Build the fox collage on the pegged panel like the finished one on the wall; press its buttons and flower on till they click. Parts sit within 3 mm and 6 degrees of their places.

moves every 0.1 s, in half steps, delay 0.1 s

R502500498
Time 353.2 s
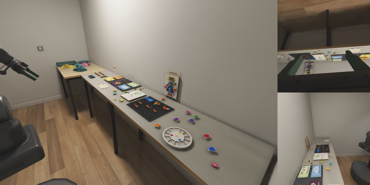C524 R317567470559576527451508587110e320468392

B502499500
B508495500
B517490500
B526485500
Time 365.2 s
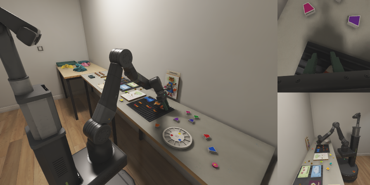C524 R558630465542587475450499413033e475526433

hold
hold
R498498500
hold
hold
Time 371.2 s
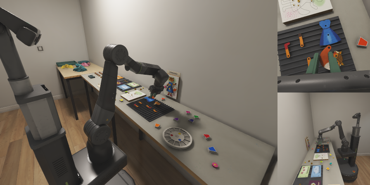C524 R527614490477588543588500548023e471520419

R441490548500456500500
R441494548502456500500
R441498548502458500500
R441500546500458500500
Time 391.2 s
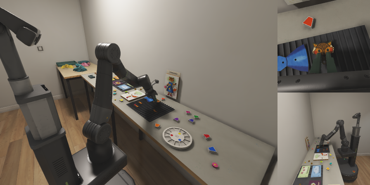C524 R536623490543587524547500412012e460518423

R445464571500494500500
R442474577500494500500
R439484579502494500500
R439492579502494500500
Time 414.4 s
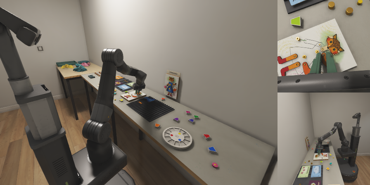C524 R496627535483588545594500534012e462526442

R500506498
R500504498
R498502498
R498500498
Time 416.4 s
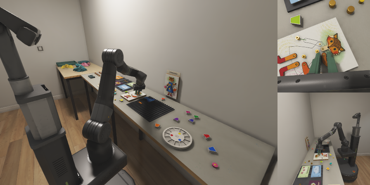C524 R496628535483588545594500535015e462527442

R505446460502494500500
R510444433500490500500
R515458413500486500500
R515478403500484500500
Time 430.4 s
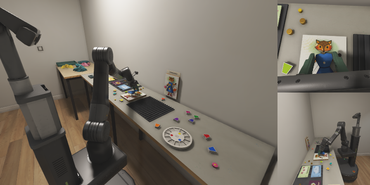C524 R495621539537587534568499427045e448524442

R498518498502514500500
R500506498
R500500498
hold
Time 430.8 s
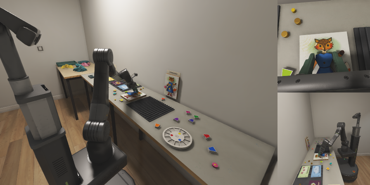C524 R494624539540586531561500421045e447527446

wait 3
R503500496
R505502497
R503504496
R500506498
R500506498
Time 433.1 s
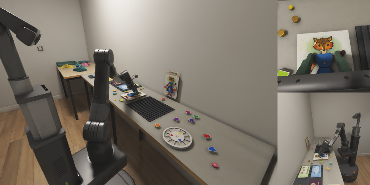C524 R495628539540586531561500421054e448528448

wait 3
R500494498
R499486496
R495470495500498500500
R485456491500492500483
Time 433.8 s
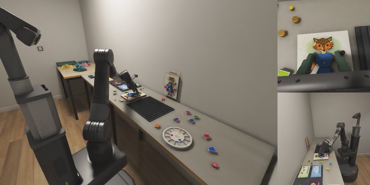C524 R495627539540586531561500421054e448527447

R463452479500480500500
R439454469500470502500
R429466463500466502500
R427482463500464500500
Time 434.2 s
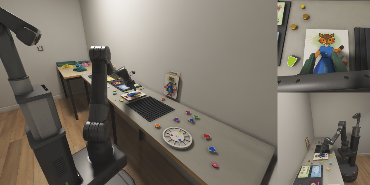C524 R486617536535587536572500430036e445522437

R429490463498464500500
R431496465498466502500
R431502465498466502500
R431506463498464502500
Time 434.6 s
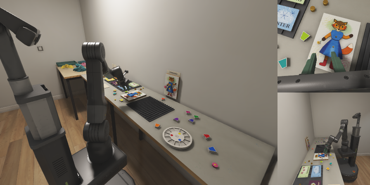C524 R471614528524587543588500452037e441517425

R431510463500464502500
R431518465500464502500
R433530466498466502500
R440538469498470500500
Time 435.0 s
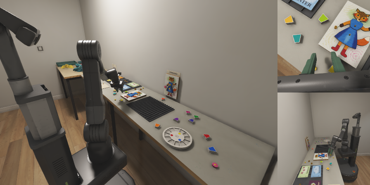C524 R455617520511587548598500478037e439515417

R459540479500478500500
R478536488500486502500
R491524494
R498510498
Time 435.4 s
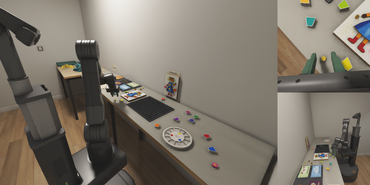C524 R445626516502588548600500495037e437515417

hold
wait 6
R502500498
hold
hold
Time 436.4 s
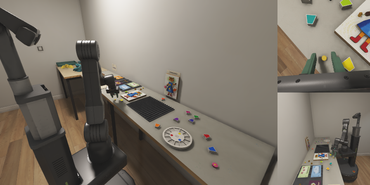C524 R445627515502588548600500496037e437515418

hold
R500508500500498500500
R500518500500498500488
R500522500
R500520500
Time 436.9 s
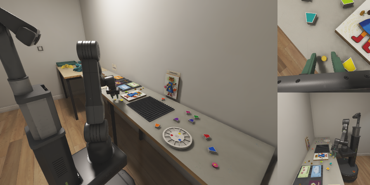C524 R445630516502588548600500497037e437516420

R500514498
R500508498
hold
hold
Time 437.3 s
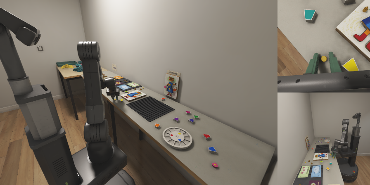C524 R445633516502588548600500497025e437516423

R500500498500500500482
hold
hold
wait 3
R502496498
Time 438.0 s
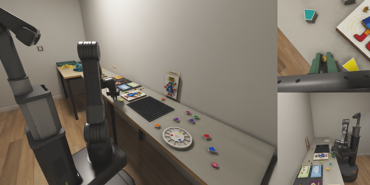C524 R445633516502588548600500497014e437516423

R502488498
R504472501
R509456504500502500500
R530442513500506500500
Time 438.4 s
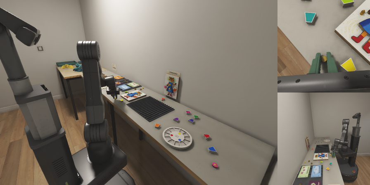C524 R446629516502588548600500497014e437516421

R554436526500508500500
R573448535500510500500
R582462539500512500500
R586474542500512498500
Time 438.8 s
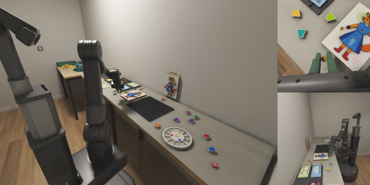C524 R458617522504588547600500490014e440515418

R588486542500512498500
R590496542500512500500
R590506542502510500500
R582520539502510498500
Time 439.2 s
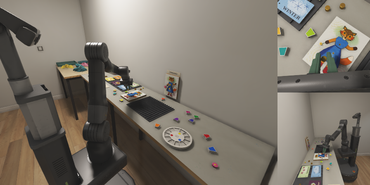C524 R478614532509588547598500481014e445518427

R569532533500510498500
R545536520
R523532508
R508518501502502500500
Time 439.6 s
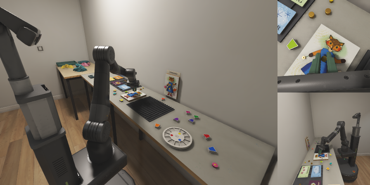C524 R491622538511588546597500476014e451523438

R502506498
hold
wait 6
R498498498
hold
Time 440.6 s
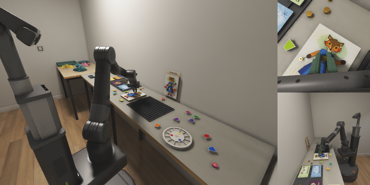C524 R492623539512588547597500476014e452523440

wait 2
R498502498
R498506498
R500506498
R500506498
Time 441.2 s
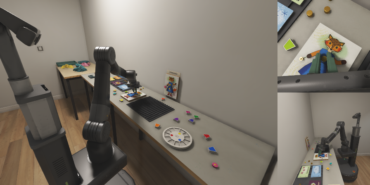C524 R491624539512588547597500476014e452524440

R500506498
R500506498
R500504498
hold
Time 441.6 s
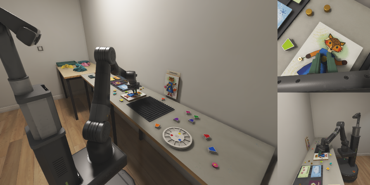C524 R492626539512588547597500476014e452524441

hold
R498502498
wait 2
R500504498
R500506498
R500510498
hold
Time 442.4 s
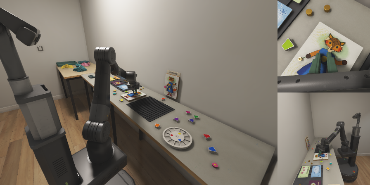C524 R491626539512587547597500476014e452524441

R500512498
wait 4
R498506498
R498502498
R500500498
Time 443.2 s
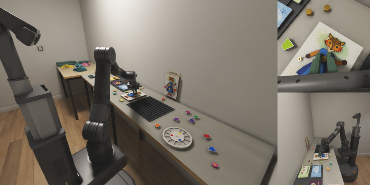C524 R492626539512587547597500476014e452524441

R500498498
R500496498
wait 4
R498496498500500500510
R498496498500500500509
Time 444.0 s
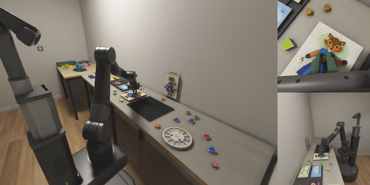C524 R492626539511588546597500476014e452524441

hold
hold
hold
hold
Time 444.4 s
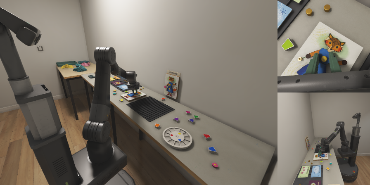C524 R491626539511588546597500476023e452524441

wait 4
R500494498
R500486498
R504472503
R508458512500502498514
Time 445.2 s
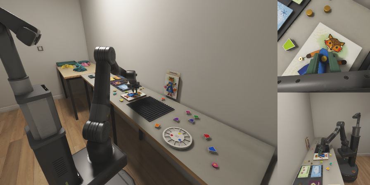C524 R491624539511588546597500476023e452524440

R520452538502506498500
R531454566502510500500
R538470582502514500500
R541482589504516499500
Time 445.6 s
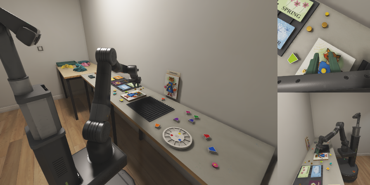C524 R497614550514587546595500470028e453525443

R543494591504516499500
R543502589504514499500
R541512587505514497500
R540522584505516497500
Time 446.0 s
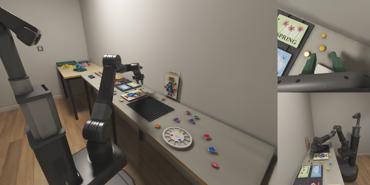C524 R506614570521586546591500459037e457537460

R535534577502514498500
R531544564502510498500
R519542540504508499500
R509534516
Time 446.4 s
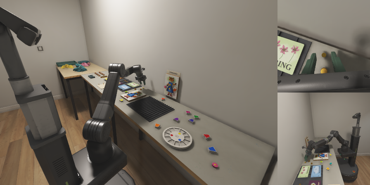C524 R514623586526585545587499451037e461554476

R503518505502502498500
R502508500
R498500498
hold
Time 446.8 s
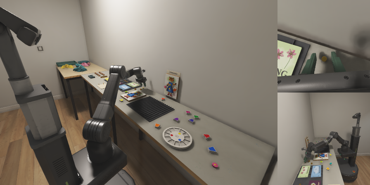C524 R514627588527585545586499449037e462558478

hold
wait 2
R500508498
R500518498500500500488
R500522498
